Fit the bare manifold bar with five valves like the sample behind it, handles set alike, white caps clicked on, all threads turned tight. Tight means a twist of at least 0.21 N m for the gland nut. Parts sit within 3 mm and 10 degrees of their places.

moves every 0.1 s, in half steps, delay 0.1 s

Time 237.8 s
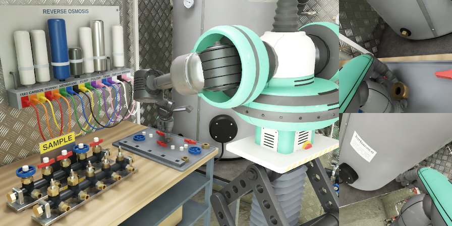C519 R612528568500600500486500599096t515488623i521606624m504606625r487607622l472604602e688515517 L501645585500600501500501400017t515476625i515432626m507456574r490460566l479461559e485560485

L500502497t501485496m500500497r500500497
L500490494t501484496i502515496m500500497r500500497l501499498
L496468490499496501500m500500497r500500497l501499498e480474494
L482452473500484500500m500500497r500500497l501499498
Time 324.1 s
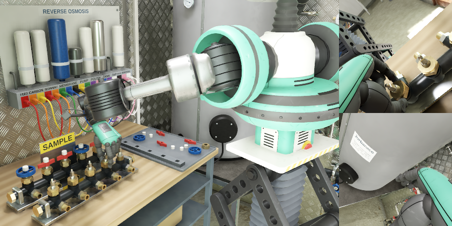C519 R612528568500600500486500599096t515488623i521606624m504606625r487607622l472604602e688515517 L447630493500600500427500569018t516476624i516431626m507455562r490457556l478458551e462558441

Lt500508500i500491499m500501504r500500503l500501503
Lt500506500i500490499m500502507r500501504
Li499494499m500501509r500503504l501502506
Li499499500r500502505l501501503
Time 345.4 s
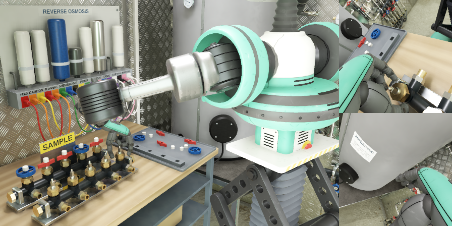C519 R612528568500600500486500599096t515488623i521606624m504606625r487607622l472604602e688515516 L458628507500600499410500457030t514484625i515423626m506456574r490460566l478461560e461554424

L501498499503400500500
L501500499503412500500
L501500499501422501500
L503500500501428501500
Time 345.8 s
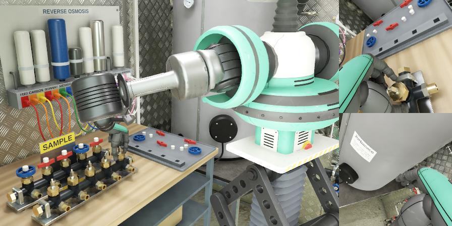C519 R612528568500600500486500599096t515488623i521606624m504606625r487607622l472604602e688515517 L457628507500600499470499405030t514484625i515423626m506456574r490460566l478461560e463548409

L503500500501432501500m500501500
L503500500500432500500
L504500499500428500500
L503500500500420500500
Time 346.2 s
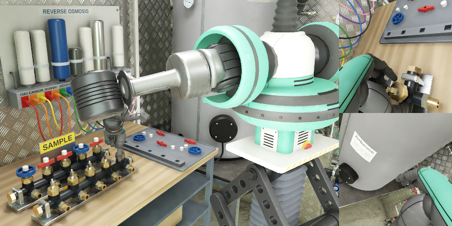C519 R612528568500600500486500599096t515488623i521606624m504606625r487607622l472604602e688515517 L457628507500600499518499402030t514484625i515423626m506456575r490460566l478461560e464546406

L501500499500410503500
L501500499500396503500
L503502500500386503500
L501500501500382503500
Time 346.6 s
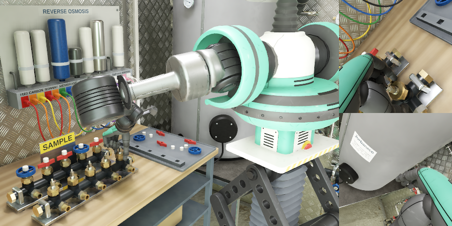C519 R612528568500600500486500599096t515488623i521606624m504606625r487607622l472604602e688515517 L457628507501600500572499430029t514484625i515423626m506456574r490460566l478461560e464551409

L501500501497390503500
L503500500496404501500e502548582
L503500500496434501500m499500499
L503498500497468503500
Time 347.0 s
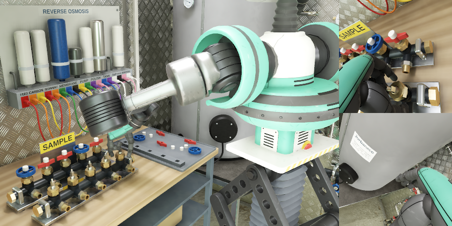C519 R612528568500600500486500599096t515488623i521606624m504606625r487607622l472604602e688515517 L457628507500600501600500499029t514484625i515423626m506457574r490460566l478461560e463562424

L503498500499490501500
hold
hold
L499500501t501494500i500506500m501500500
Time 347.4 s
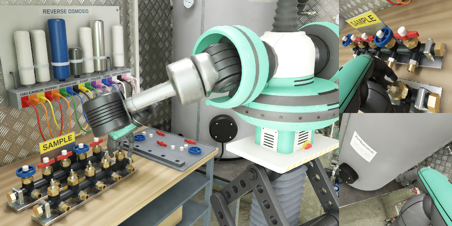C519 R612528568500600500486500599096t515488623i521606624m504606625r487607622l472604602e688515517 L458628507500600501599500513029t514484625i515423626m505456574r490460566l478461560e464564428

L497502500
Lt500494500i500506500
Lt500495500i500506500
Lt500495500i500506500
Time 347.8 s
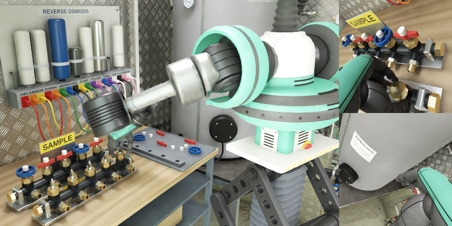C519 R612528568500600500486500599096t515488623i521606624m504606625r487607622l472604602e688515517 L457628507500600501599500513020t515478625i515429626m506457574r490460566l478461560e464564428

Lt500495500i500507500
L500500500t500495499i500501499
Lt500493498i501510497r500500499l501500499
Lt501485496i502517495m500500497r500500497l501500497
L500500500499504499500t502480494i503523493
L500500500499530499500t502483495i503519494m500500497r500500497l501500497
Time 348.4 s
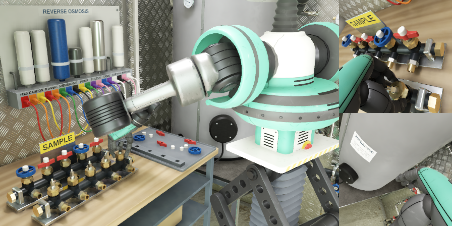C519 R612528568500600500486500599096t515488623i521606624m504606625r487607622l472604602e688515517 L457629507500600500599500513015t515474624i515432625m507456573r490460565l479461558e464564428

L500500500500560500500t501486496i502515496m500500497r500500497
L500500500500588500500m500500497r500500497l500500498
L500500500500606500500m500500497r500500497l500500498
L500500500501614499500m500500497r500500497l500500498
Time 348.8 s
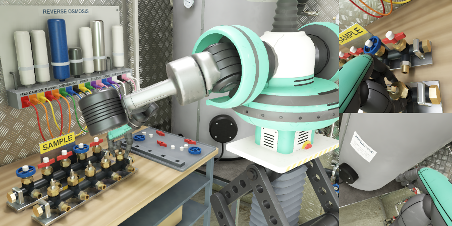C519 R612528568500600500486500599096t515488623i521606624m504606625r487607622l472604602e688515517 L457629507500600500597500477015t516474624i515433625m507456569r490460561l479460555e463559420

L503500500500614497500t500483495i503517495m500500497r500499497l500499498
L503500500500604497500t500482495i503519494m500500497l500499498
L501500499501590499500t501480494i504521493m500500497
L500500500501578499500r499499499l500499499
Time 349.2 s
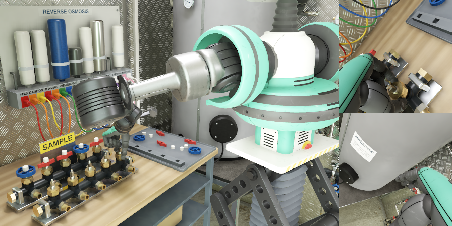C519 R612528568500600500486500599096t515488623i521606624m504606625r487607622l472604602e688515516 L457629507500600499553499415014t515474624i515433625m507456566r490460558l479460552e464549407

L500500500501572499500m500499498l500499499
L500500500501568499500t501483496i502518495r500499499
L500500500500568500500t501489497i501512497r500499499e493498518
L500500500500572500500t501491498i501510498
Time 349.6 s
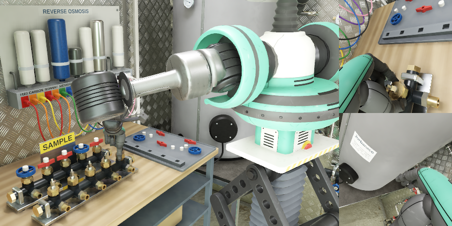C519 R612528568500600500486500599096t515488623i521606624m504606625r487607622l472604602e688515517 L457629507500600500504500400015t515474624i516433625m507455563r490459557l478458551e464547406

L501500501500580500500t500489497i502512497r500498499
L501500501500586497500t499486496i502514496
L501500501500598497500t499484496i502517495
L501498501500610500500t499486497i502514497
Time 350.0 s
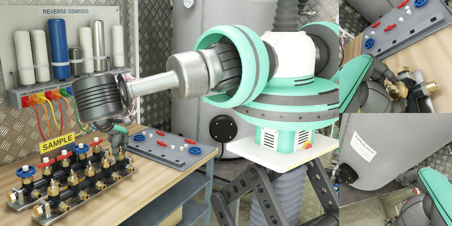C519 R612528568500600500486500599096t515488623i521606624m504606625r487607622l472604602e689515516 L457629507499600500452499412015t516474624i515433625m507455563r490457556l478458551e463549412

L501498501500618500500t500484496i503516496e491528596
L501498501500618500500t500482495i503518495
L501498501500618500500t500480494i503520494
L500500500499618501500t500479494i503520493e506508603
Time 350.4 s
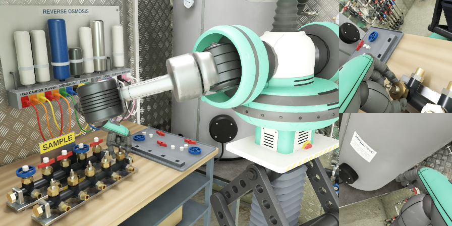C519 R612528568500600500486500599096t515488623i521606624m504606625r487607622l472604602e688515516 L457629507500600501404500471015t516474624i515434626m507455563r490457556l478458551e461555430

L500498500499618501500
L500498500497618503500
L500498500499618501500
L499498501499616501500e510486550
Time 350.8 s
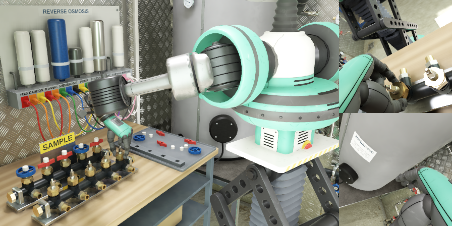C519 R612528568500600500486500599096t515488623i521606624m504606625r487607622l472604602e688515516 L457629507501600501414500550015t516475624i515434625m507455562r490457556l478458551e462557448

L499498501500602503500
L499498501500584503500
L500498500500550503500
hold
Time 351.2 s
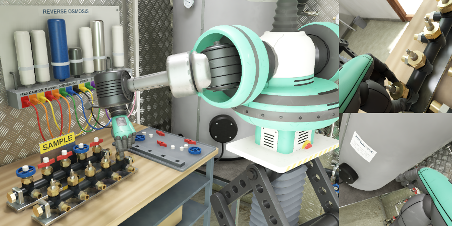C519 R612528568500600500486500599096t515488623i521606624m504606625r487607622l472604602e688515517 L457629507501600500467500594015t516474624i515434625m507455562r490457556l478458551e463555455

hold
Lt499482495i502517495
Lt499485496i502514496
L500498503500502500500
Lt499492498i501508498
